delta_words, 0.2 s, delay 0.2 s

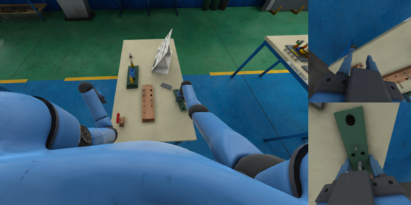R 249 862 495, 0 100 0, 97 0 23, 56. L -413 731 371, 0 100 0, 65 0 76, 44. Base. Camera 875, 0 88 47, 100 0 0

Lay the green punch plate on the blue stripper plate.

R right 2 up 28 away 1 cw 7 close 10 L right 0 tipaway 0 B500500500
